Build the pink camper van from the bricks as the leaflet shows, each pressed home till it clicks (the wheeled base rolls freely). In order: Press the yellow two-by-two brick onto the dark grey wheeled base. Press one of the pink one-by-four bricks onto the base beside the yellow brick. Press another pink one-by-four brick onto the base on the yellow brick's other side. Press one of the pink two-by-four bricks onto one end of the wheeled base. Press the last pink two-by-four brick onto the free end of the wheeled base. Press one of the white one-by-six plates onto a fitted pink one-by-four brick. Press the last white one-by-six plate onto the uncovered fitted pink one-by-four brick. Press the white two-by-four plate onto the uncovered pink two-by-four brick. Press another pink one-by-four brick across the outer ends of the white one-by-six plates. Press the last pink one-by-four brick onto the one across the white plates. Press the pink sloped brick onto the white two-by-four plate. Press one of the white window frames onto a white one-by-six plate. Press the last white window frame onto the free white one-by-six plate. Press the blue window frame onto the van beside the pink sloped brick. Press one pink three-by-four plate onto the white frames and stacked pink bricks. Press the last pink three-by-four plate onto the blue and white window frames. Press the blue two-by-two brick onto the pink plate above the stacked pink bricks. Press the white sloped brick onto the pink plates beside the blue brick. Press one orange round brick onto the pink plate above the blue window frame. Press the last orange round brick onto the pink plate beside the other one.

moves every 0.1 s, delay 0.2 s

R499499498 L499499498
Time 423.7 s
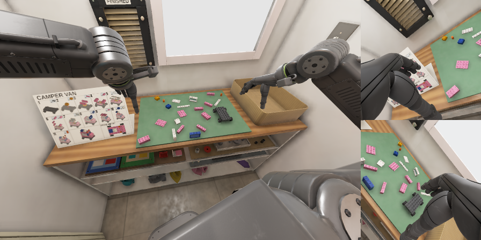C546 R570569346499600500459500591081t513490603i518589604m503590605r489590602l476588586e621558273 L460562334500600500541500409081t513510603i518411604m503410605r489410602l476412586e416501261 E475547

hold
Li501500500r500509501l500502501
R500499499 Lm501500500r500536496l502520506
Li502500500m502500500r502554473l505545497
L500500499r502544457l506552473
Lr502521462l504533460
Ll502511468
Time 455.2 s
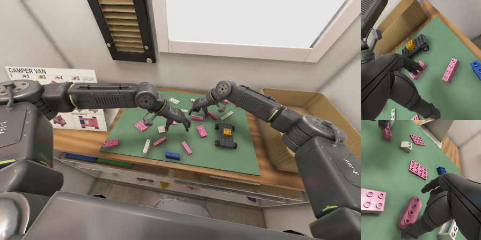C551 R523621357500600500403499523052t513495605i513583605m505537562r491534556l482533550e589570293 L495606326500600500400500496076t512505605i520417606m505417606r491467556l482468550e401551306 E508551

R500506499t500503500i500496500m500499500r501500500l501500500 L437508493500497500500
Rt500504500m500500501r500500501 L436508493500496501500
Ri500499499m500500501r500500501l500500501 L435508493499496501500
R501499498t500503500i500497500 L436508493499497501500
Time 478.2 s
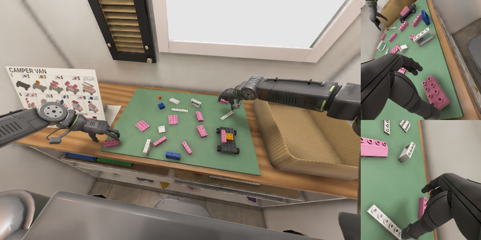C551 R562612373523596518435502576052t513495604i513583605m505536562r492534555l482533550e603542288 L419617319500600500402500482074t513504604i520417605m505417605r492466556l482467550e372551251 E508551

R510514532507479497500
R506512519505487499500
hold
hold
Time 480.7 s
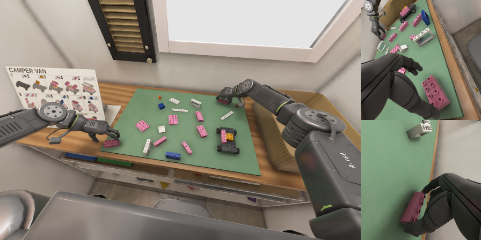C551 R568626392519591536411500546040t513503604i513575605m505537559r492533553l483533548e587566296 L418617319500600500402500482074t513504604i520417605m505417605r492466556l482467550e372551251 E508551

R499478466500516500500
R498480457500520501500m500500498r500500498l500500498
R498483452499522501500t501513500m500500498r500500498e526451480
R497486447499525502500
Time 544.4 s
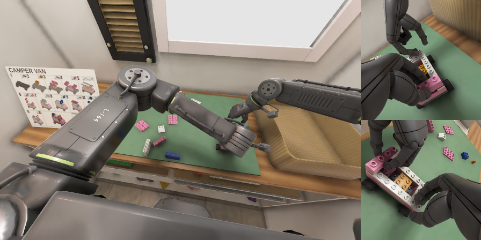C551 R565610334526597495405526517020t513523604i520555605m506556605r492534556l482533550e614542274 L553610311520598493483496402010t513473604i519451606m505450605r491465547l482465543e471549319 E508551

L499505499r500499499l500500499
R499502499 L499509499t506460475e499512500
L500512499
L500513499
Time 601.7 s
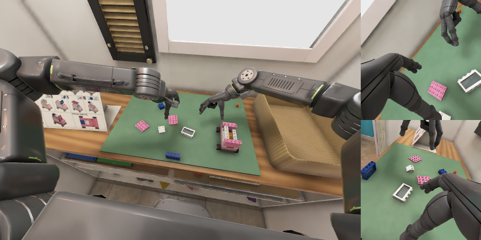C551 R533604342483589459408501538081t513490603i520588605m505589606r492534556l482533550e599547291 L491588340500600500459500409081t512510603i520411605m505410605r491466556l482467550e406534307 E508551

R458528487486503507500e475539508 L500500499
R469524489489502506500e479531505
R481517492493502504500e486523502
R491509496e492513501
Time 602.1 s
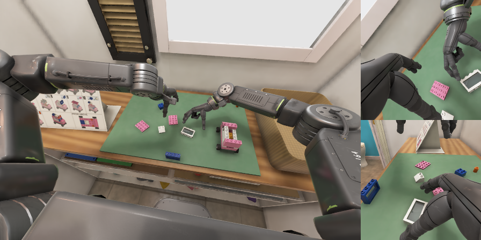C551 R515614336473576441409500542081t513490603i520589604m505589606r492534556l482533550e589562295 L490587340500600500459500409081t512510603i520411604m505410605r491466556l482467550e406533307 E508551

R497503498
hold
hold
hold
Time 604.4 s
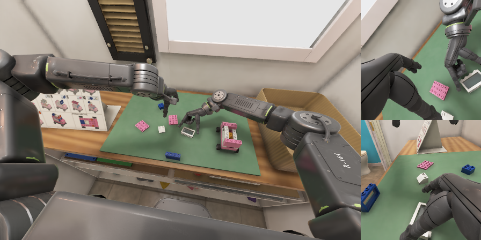C551 R510618334469571437410500543058t513490603i513584605m505537563r492534556l482533550e586568296 L490587340500600500459500409081t512510603i520411604m505410605r491466556l482467550e406533307 E508551

R501518500t500506502i500498501m500500499r500500499l500500499
R500514499t500504501i500498500m500500499l500499500
R500510498t500504501i500498500m500500501
R500505498t500503500i500499499m500500501
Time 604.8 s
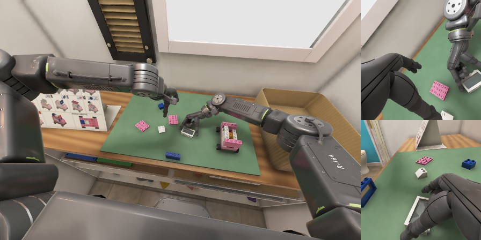C551 R510624335469571437410500544055t513492604i513583606m505537562r492534556l482533550e585571296 L490587340500600500459500409081t512510603i520411604m505410605r491466556l482467550e406533307 E508551

Ri500497500
R500500499t500502499i500497499l500501500
Rt500502500i500496500
Rt500503500i500496500
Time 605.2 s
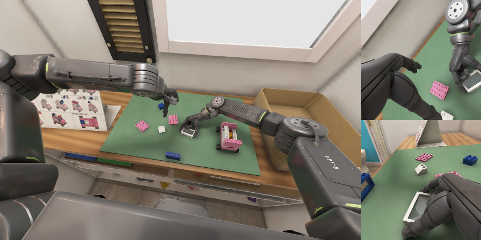C551 R510627335469571437410500544047t513498605i513580606m505537563r492534555l482532550e584573295 L491587340500600500459500409081t512510603i520411604m505410605r491466556l482467550e406533307 E508551

Rt500504500i500494500r500500501
hold
Rt500499500i500499500
Rt500505501i500496501m500500499r500500499l500500499
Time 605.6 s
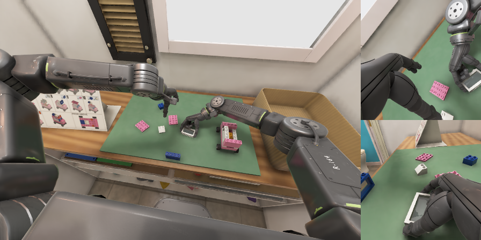C551 R510627335469571437410500544043t513501605i513575605m505537563r492534555l482533550e584573295 L491587340500600500459500409081t512510603i520411604m505410605r491466556l482467550e406533307 E508551

Rt500509501i500492501m500500497r500500497l500500498
Rl501500498
R500497499501500499500m500500497l501500498
R500491499504500498500m500500497r500500498l501500498
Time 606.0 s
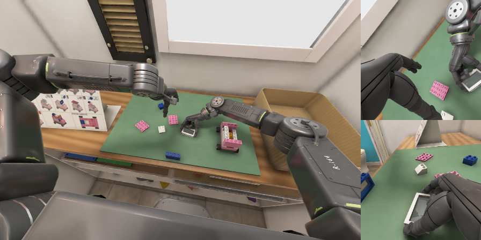C551 R510627335469571437410500544042t513501605i513574606m505537562r492534555l482533549e584573295 L490587340500600500459500409081t512510603i520411604m505410605r491466556l482467550e406533307 E508551

R500484498509500496500r500500498
R500481497515500493500m500500497r500500498l500500498e516472500
R500482497522500489500
R499484496528499487500m500500497r500500498l500500498
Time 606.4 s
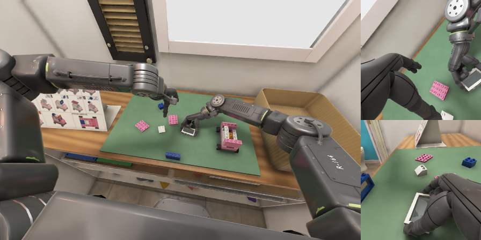C551 R510625335470574440410500544041t512502605i512574606m505537558r492534552l483533547e586571295 L491587340500600500459500409081t512510603i520411604m505410605r491466556l482467550e406533307 E508551

R499488496532499485500
R499491495534500484500
R498493495534500484500m500501498r500501498l500501498e493437504
R499496495532499485500e482438506
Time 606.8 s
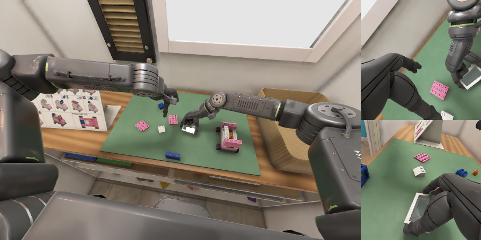C551 R510620335483592465410500544041t512502605i512574606m505537555r492533550l482533545e592557295 L490587340500600500459500409081t512510603i520411604m505410605r491466556l482467550e406533307 E508551

R499498494529498486500e485460504
R499500494529498486500e497496501
R498502495532499486500r500501499l500501500
R498503498533500486500
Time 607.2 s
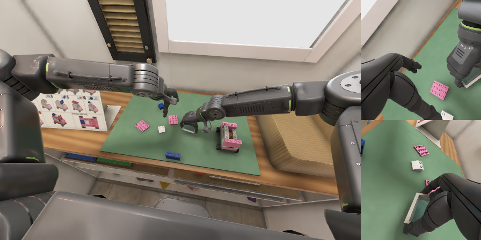C551 R510620335502600502410501543041t512502605i512574606m505538553r492534548l482534543e589538296 L491587341500600500459500409081t512510603i520411604m505410605r491466556l482467550e406533307 E508551

R498504500532500487500
R498506500528500489500
R498509499523500491500
R499509498515500494500
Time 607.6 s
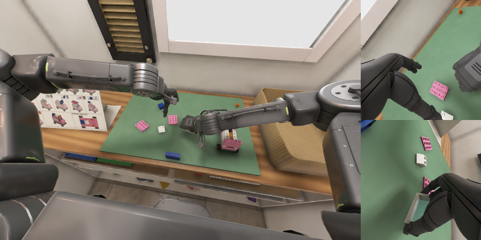C551 R510621335519591537410502543041t512502605i512574606m505538553r492535547l482535543e589546297 L490587341500600500459500409081t512510603i520411604m505410605r491466556l482467550e406533307 E508551

R499508498508500497500
R500506499
R501505499
R501505499
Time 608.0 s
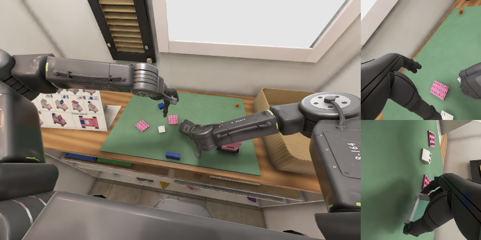C551 R510624335526580554410500543041t512502605i512574606m505538553r492535547l482535543e587554298 L491587341500600500459500409081t512510603i520411604m505410605r491466556l482467550e406533307 E508551

R501506499e497502501
hold
R500502499
hold
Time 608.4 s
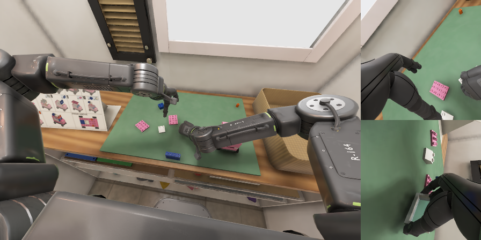C551 R510626335526579555410500543041t512502605i512574606m505538553r492535547l482535543e587556298 L491587341500600500459500409081t512510603i520411604m505410605r491466556l482467550e406533307 E508551

hold
Rt500505500i501495500r500501500
R500499499t500501500i500499500r500501500
Rt500499500i500501500r500499500
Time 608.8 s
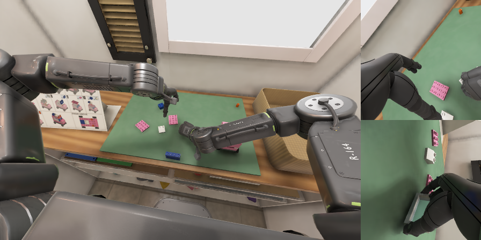C551 R510626335526579555410500543042t512502605i512574606m505538553r492535547l482535543e587555298 L491587341500600500459500409081t512510603i520411604m505410605r491466556l482467550e406533307 E508551

Rt500499500i500502500r500499500
Rt500498500i500502500
Rt500498500i500503500
Rt500496500i500505500m500500501r500500501l500500501
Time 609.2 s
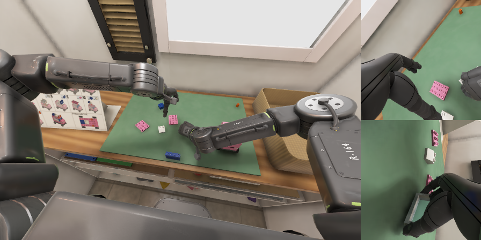C551 R510626335526579555410500543044t512500605i512575606m505538553r492535547l482535543e586555298 L491587341500600500459500409081t512510603i520411604m505410605r491466556l482467550e406533307 E508551

Ri500506500m500499504r500499503l500498502
Rt500497500i500505500m500500505l500499502
Rm500500505r500499505l501499504
Ri500501500m500500505
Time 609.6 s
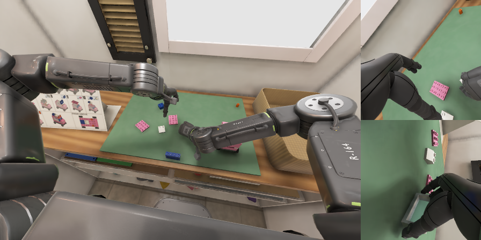C551 R510626335526579555410500543051t512496605i512581606m505537554r492534548l482535544e586555298 L491587341500600500459500409081t512510603i520411604m505410605r491466556l482467550e406533307 E508551

Rm500499504l500500502
R501498499m500499503r499500503l500500501
Ri500501500r500500502l500500501
R500494499m500500501
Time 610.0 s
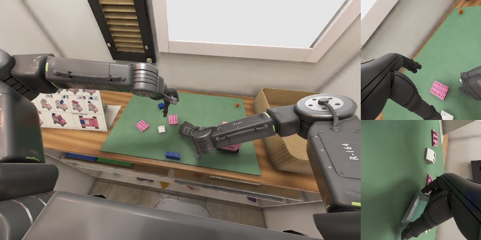C551 R510626335526579555410500543053t512494605i512583606m505537561r492533553l482534548e586555298 L491587341500600500459500409081t512510603i520411604m505410605r491466556l482467550e406533307 E508551

R500482499l500500501
R502467500
R510454502498500501500l500499502
R521449505494499502500e524453484 L503502498t500492501i500504501m500504500
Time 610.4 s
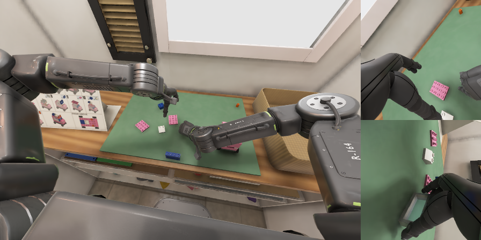C551 R510624335526579555410500543053t512495605i512584605m505536562r492533555l482534549e587554298 L491587341500600500459500409081t512510603i520411604m505410605r491466556l482467550e406533307 E508551

R536452511489498504500e535448473 L511509496t500486501i500509501m500510500
R549459515486497506500e538447464 L520519494t500485501i500513501m500512500
R557466517483497508500e535450460 L531530492t500487500i500511500m500512500
R561469519482497508500e530460461 L537538490500501500500t500487500i500510500m500512500
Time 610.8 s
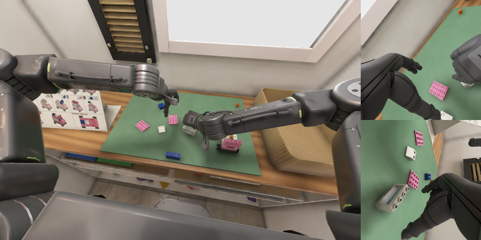C551 R516609337524583550409501542053t512495605i512584605m505536562r492533555l482533550e594540293 L492588340500600500459500409076t512503604i520416606m505414605r491466556l482467550e407534308 E508551

R561470521483498509500e528482466 L538541490t500486500i500510500m500512500
R560472522483498509500e528505472 L534540491t500492500i500511500m500512500
R559475521483497508500 L526535492t500495500i500511500m500510500
R559478519482496508500 L518529494t500497500i500505500m500505500
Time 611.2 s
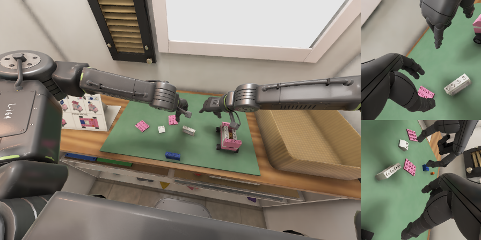C551 R536599343516593533408502538053t512495605i512584605m505536562r492533555l482533550e606527280 L502600338500600500458500409044t512487605i520430606m505430605r491466556l482467550e418539315 E508551

R555480517483495508500 L510518496t500499500m500501500
R549482515484496507500 Lt501492499i500504499m500504499r500500499l501500499
R539486512487497505500 Lt500499499i500503499m500502499r501500500l501500500
R529489509490498503500e493504509 Lt501492499i499506499m500505499r500500499l500500499
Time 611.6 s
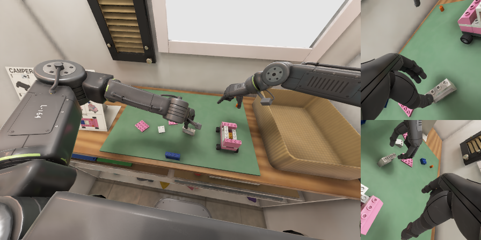C551 R556591349506599514406501535053t512495605i512584605m505536562r492533555l482533550e613534274 L510611336500600500458500409030t512482605i520439606m505439605r491466556l482467550e427545319 E508551

R517494505494498502500e494502507 Lt500503500i500499500m500499500r500500501l500500501
Re495499506 Lt500503501
R502499500 Lm500498501
hold
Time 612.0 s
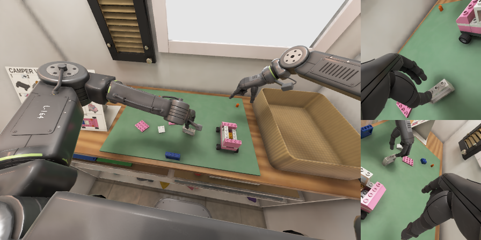C551 R568587353500600501405500532053t512495605i512584605m505536562r492533555l482533550e612536277 L510611336500600500458500409021t513476604i519443605m505442604r492466555l482467550e427546319 E508551

Lr500500499l500500499
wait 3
R498499499 L498499500
hold
hold
